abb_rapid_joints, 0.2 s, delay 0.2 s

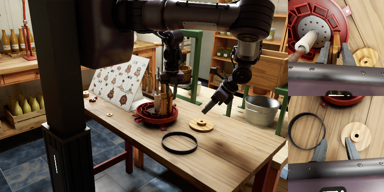R joints 94 77 -122 100 -58 30 8, 371 -312 131, -15 54 -83, 97 26 0, 39. L joints 89 -7 -112 81 -69 1 49, 400 -100 119, 1 0 -100, 76 -65 1, 25. Torso joints 821. Base. Camera -487 -757 564, 67 64 -38, 69 -73 1
T_ROB_R: MoveAbsJ [93.6,76.6,-121.6,100.0,-57.5,29.5,8.3], vmax, fine, tool0;
T_ROB_R: g_MoveTo 39.5;
T_ROB_L: MoveAbsJ [88.8,-7.4,-111.5,81.4,-68.6,1.3,49.0], vmax, fine, tool0;
T_ROB_L: g_MoveTo 25.5;
Set_torso [820.6];
Set_base [0.0,0.0,0.0];

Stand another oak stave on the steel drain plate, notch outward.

T_ROB_L: MoveAbsJ [89.5,-7.3,-110.7,81.9,-69.4,1.8,49.3], vmax, fine, tool0;
Set_base [-0.1,0.1,0.0];
